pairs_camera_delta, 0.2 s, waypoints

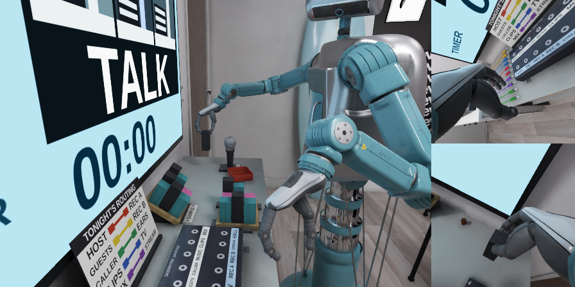R -46 -57 1287, -3 100 -8, -99 -2 12, 30, tips 15 24 124, 21 68 125, 4 69 125. L 137 187 501, 11 99 -7, 96 -9 27, 58, tips 15 -10 124, 21 -83 125, 4 -84 125. Base. Camera 482, -1 -96 -27

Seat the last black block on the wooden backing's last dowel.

R: position x=+9 y=+4 z=-54 rotation rx=-0.2 ry=-0.1 rz=-0.1 grip=-15 thumb thumb_x=+2 thumb_y=+28 thumb_z=-9 index index_x=-1 index_y=-19 index_z=-6 middle middle_x=+0 middle_y=-10 middle_z=-3 | L: position x=+0 y=+0 z=+0 thumb thumb_x=+0 thumb_y=+0 thumb_z=+0 index index_x=+0 index_y=+0 index_z=+0
